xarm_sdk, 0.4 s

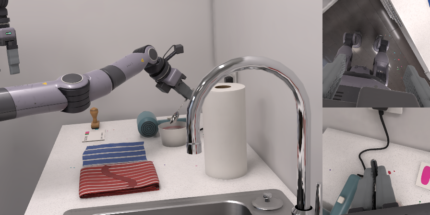R 744 -434 154, 72 -18 -66, -26 -96 -2, 8. L 338 -54 281, 0 0 -100, 0 -100 0, 94. Camera -432 -1323 465, 74 63 -23, 64 -77 -7
right.set_servo_cartesian([743.8, -433.6, 153.5, -177.8, -48.3, -16.8])
right.set_gripper_position(72)
left.set_servo_cartesian([337.6, -53.5, 280.8, 179.9, 0.0, 0.1])
left.set_gripper_position(850)

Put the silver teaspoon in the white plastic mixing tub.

right.set_servo_cartesian([731.7, -429.1, 108.3, -177.8, -48.2, -16.8])
right.set_gripper_position(2)
